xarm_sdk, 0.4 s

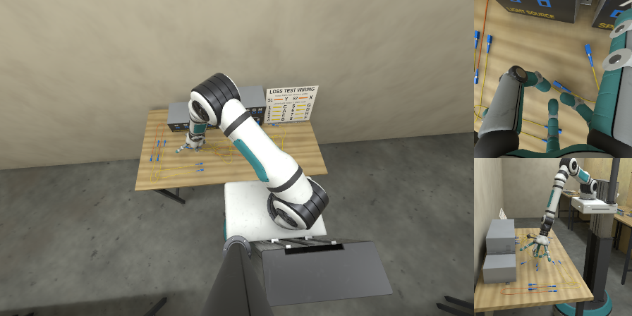R 530 418 67, 31 29 -91, -58 -70 -42, 24, tips 0 -20 133, 113 -37 129, 12 16 133, -12 17 133, -113 -37 129. Base. Camera 2 185 950, 41 -3 -91, -8 -100 0
arm.set_servo_cartesian([530.3, 418.2, 66.7, -155.4, -2.8, -40.7])
arm.set_gripper_position(130)
arm.move_thumb(0.0, -20.0, 133.0)
arm.move_index(113.0, -36.5, 129.0)
arm.move_middle(11.6, 16.3, 132.7)
arm.move_ring(-11.5, 16.6, 132.9)
arm.move_little(-113.0, -36.7, 129.0)
base.move(0.0, 0.0, 0.0)

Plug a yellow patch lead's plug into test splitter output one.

arm.set_servo_cartesian([513.7, 414.3, 62.4, -155.6, -1.3, -31.4])
arm.move_thumb(0.0, -20.4, 133.0)
arm.move_index(113.6, -36.6, 128.4)
arm.move_middle(12.1, 16.9, 132.7)
arm.move_ring(-12.1, 16.4, 132.6)
arm.move_little(-113.1, -36.8, 128.7)
base.move(0.0, 0.2, 0.0)
